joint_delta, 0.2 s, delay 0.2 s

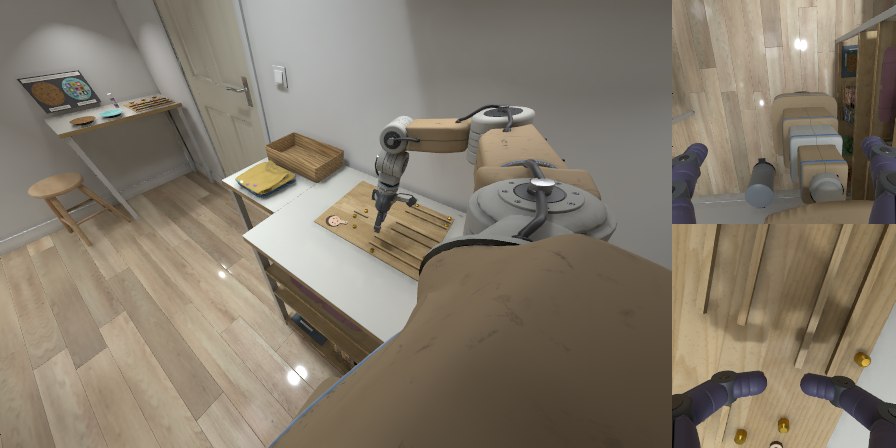R joints 77 80 -90 87 -76 -2 -9, 295 -563 48, 0 1 -100, -28 96 1, 25, tips 0 -21 131, 0 20 131. L joints 156 0 -136 82 -58 70 -106, 384 142 410, 0 0 -100, 0 -100 0, 126, tips 0 75 146, 0 -74 147. Torso joints 512. Base. Head -50 45. Camera 72 -65 584, 45 -54 -71, -77 -64 0

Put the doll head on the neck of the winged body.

R596300379276520566394499t500500500i500499500 L501500501500499500500500 E501500
